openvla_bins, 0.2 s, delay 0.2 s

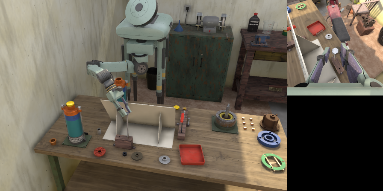R -103 94 1477, 53 85 -3, -67 40 -63, 32. Base. Camera 1142, 0 -85 -53

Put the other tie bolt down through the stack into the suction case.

128 128 128 128 128 128 17 128 128 128
